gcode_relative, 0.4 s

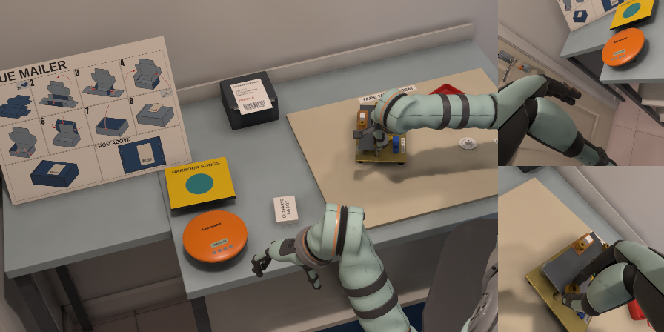R 374 -385 68, 0 0 -100, 45 -89 0, 6, tips 13 26 105, 13 52 106, 5 36 62. L 391 103 194, 0 0 -100, -100 0 0, 81, tips 13 10 103, 18 -89 104, 3 -89 105. Base. Camera 83 775 1222, 33 -62 -71, -92 -39 -8

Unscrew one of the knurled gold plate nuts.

T1 G91 G1 X0.0 Y0.4 Z0.5 A-0.1 B0.1 C22.3 S0.0
T1 M100 (thumb) 1.1 7.9 -3.7
T1 M100 (index) 1.8 -6.5 -3.6
T1 M100 (middle) 0.1 0.0 -3.1
